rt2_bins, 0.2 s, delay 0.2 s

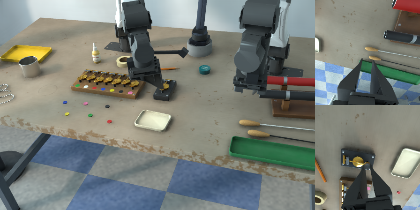R 337 -23 53, -3 8 -100, 89 46 1, 14. L 385 264 126, 0 -5 -100, -16 99 -5, 27. Camera 1178 378 690, -71 -35 -61, -40 92 -7

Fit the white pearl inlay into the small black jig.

0 128 128 128 127 127 129 216 128 128 128 128 128 128 163
